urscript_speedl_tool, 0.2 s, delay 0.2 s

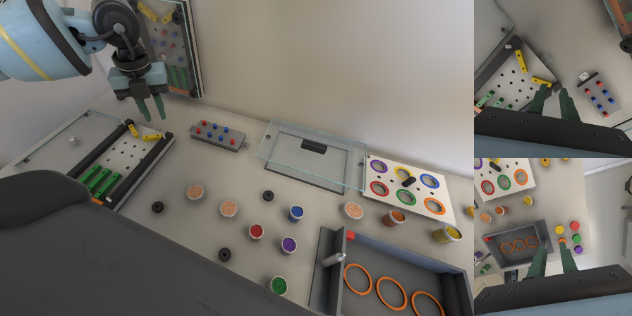R 428 246 -11, 0 100 0, 91 0 -40, 26. L -212 336 390, 0 100 -3, 97 1 24, 26. Base. Camera 428, 0 80 60, 100 0 0

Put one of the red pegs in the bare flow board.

speedl(in_tool([0.000, 0.000, 0.000, 0.00, 0.00, 0.00]), a=5) # right
rq_move(195) # right
speedl(in_tool([-0.015, 0.210, 0.014, -0.01, 0.06, -0.65]), a=5) # left
rq_move(194) # left
set_base([0.000, 0.000, 0.00])
